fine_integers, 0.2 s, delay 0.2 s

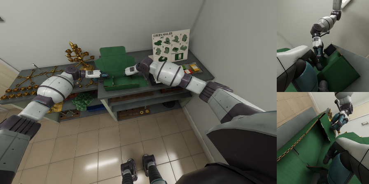R 770 -97 63, 56 -6 -83, 16 99 4, 10, tips 24 37 133, 26 80 135, 8 54 93. L 758 129 64, 16 -54 -83, 15 84 -52, 19, tips 24 -30 134, 25 -86 136, 8 -54 93. Base. Camera 145 -17 693, 54 -13 -83, -24 -97 0
77040,-9678,6270,2169,25367,-160,952,2431,3716,13275,2604,7996,13454,847,5421,9257,75807,12896,6371,1488,28250,-8261,1922,2415,-3031,13393,2519,-8550,13565,849,-5437,9292,0,0,0

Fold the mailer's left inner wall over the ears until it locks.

77040,-9681,5418,2183,25448,-143,334,2436,4079,13309,2687,7285,13513,845,5434,9362,75814,12883,6170,1495,28253,-8231,1787,2415,-3128,13297,2526,-8454,13606,821,-5439,9321,-2,-7,1
